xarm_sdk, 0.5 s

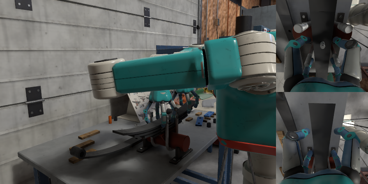R 318 -138 145, -2 -15 -99, -62 78 -11, 83, tips 0 -48 123, 48 0 123, 0 48 123, -49 0 123. L 347 57 135, 0 0 -100, -79 -61 0, 77, tips 0 45 123, 45 0 123, 0 -45 123, -45 0 123. Base. Camera 17 755 381, 51 -84 -17, -86 -52 -3
right.set_servo_cartesian([317.8, -137.7, 145.3, -173.9, -6.2, -142.4])
right.set_gripper_position(557)
right.move_thumb(0.0, -48.2, 122.7)
right.move_index(48.2, 0.0, 123.2)
right.move_middle(0.0, 47.9, 122.9)
right.move_ring(-49.2, 0.0, 122.9)
left.set_servo_cartesian([347.0, 56.6, 135.0, -179.9, 0.1, -52.5])
left.set_gripper_position(518)
left.move_thumb(0.0, 45.4, 122.8)
left.move_index(44.9, 0.0, 122.8)
left.move_middle(0.0, -44.9, 122.9)
left.move_ring(-44.9, 0.0, 123.1)
base.move(0.0, 0.0, 0.0)

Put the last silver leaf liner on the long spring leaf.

right.set_servo_cartesian([328.4, -179.0, 185.4, -175.0, -6.5, -134.9])
right.set_gripper_position(555)
right.move_thumb(0.0, -47.7, 122.7)
right.move_index(47.5, 0.0, 123.3)
right.move_ring(-48.1, 0.0, 123.0)
left.set_servo_cartesian([349.5, 88.6, 192.6, -179.9, 0.2, -52.5])
left.set_gripper_position(519)
left.move_thumb(0.0, 45.7, 122.8)
left.move_index(45.3, 0.0, 122.8)
left.move_middle(0.0, -45.7, 122.9)
left.move_ring(-45.5, 0.0, 123.1)
